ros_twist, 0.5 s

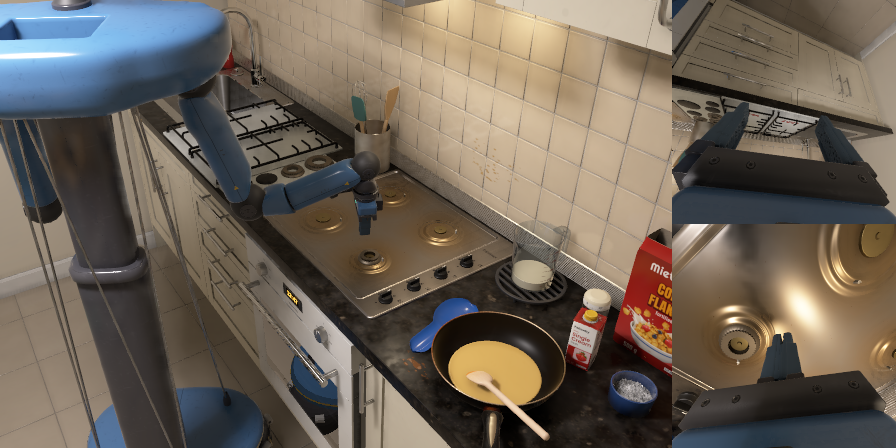R 128 -622 61, 16 0 -99, 98 8 16, 2. L 463 224 199, 45 -42 -79, 73 68 5, 94. Base. Camera -1376 -499 1066, 84 -2 -55, -4 -100 -2

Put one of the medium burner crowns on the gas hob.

right_twist: {linear: {x: 0.229, y: 0.035, z: 0.001}, angular: {x: -0.04, y: 0.09, z: 0.46}}
right_gripper: {position: 0.006}
left_twist: {linear: {x: 0.000, y: 0.000, z: 0.000}, angular: {x: 0.00, y: 0.00, z: 0.00}}
left_gripper: {position: 0.094}
cmd_vel: {linear: {x: 0.000, y: 0.000}, angular: {z: 0.000}}
